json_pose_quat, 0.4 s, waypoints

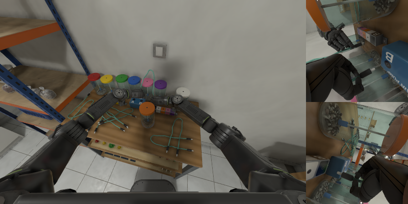R 642 -2 117, 80 39 -46, -40 91 7, 0, tips 15 30 91, 16 44 92, 5 38 52, -9 37 47, -18 35 42. L 686 87 141, 85 -20 -49, 24 97 3, 0, tips 15 -31 91, 16 -45 92, 5 -38 52, -8 -36 47, -18 -35 43. Base. Head 0 49. Camera 133 0 672, 66 0 -75, 0 -100 0
{"right": {"position": [0.642, -0.002, 0.117], "rotation": [0.502, -0.155, 0.840, 0.137], "gripper": 0.000, "thumb": [0.015, 0.030, 0.091], "index": [0.016, 0.044, 0.092], "middle": [0.005, 0.038, 0.052], "ring": [-0.009, 0.037, 0.047], "little": [-0.018, 0.035, 0.042]}, "left": {"position": [0.686, 0.087, 0.141], "rotation": [0.503, 0.110, 0.856, -0.050], "gripper": 0.000, "thumb": [0.015, -0.031, 0.091], "index": [0.016, -0.045, 0.092], "middle": [0.005, -0.038, 0.052], "ring": [-0.008, -0.036, 0.047], "little": [-0.018, -0.035, 0.043]}, "base": [0.000, 0.000, 0.000], "head": [-0.001, 0.849]}

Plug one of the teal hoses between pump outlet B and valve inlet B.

{"right": {"position": [0.642, -0.003, 0.108], "rotation": [0.505, -0.156, 0.838, 0.136], "thumb": [0.017, 0.045, 0.082], "index": [0.020, 0.029, 0.081], "little": [-0.018, 0.035, 0.043]}, "left": {"position": [0.687, 0.087, 0.134], "rotation": [0.518, 0.108, 0.847, -0.052], "gripper": 0.001, "thumb": [0.019, -0.056, 0.073], "index": [0.022, -0.022, 0.072], "middle": [0.005, -0.037, 0.053], "ring": [-0.009, -0.035, 0.047]}, "head": [0.001, 0.848]}
